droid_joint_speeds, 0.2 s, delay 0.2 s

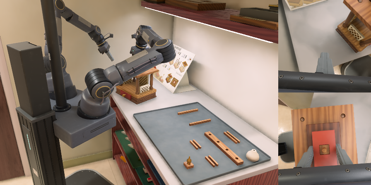R joints 20 59 74 86 121 -78 -25, 501 -14 223, 4 34 -94, 99 -11 0, 53. L joints 13 23 2 100 9 38 109, 528 246 187, 36 -36 -86, -76 -65 -4, 0. Torso joints 542. Base. Camera -566 -1025 707, 67 61 -42, 68 -73 1

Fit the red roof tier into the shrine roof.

[-0.02, 0.00, 0.00, -0.01, 0.00, 0.00, 0.01, 0.38, 0.00, -0.01, 0.00, 0.01, 0.00, -0.01, -0.01, 1.00, 0.001, 0.000, 0.000, 0.00]
